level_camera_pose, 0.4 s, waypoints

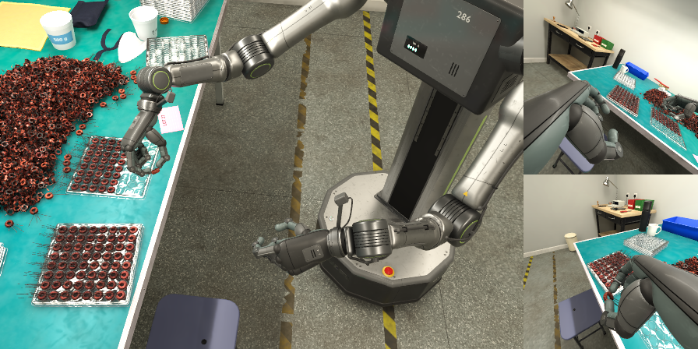R -269 954 799, 36 83 -43, -77 0 -64, 8, tips 21 36 128, 22 70 130, 7 53 77, -12 50 68, -26 49 62. L 33 905 578, -56 52 64, 76 0 66, 21, tips 20 -29 128, 20 -83 129, 8 -52 88, -12 -48 79, -25 -46 71. Camera 1875, 2 77 64, 100 -2 0
R433738450536583457423500436008t500500500i500500500m500500500r500500500l500500500 L508726395444552564576500566021t500500500i500500500m500500500r500500500l500500500

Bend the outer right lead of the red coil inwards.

R420750458515597482423500436000t500504498i501496498 L512725393447557563576500565021r500499500l501500499
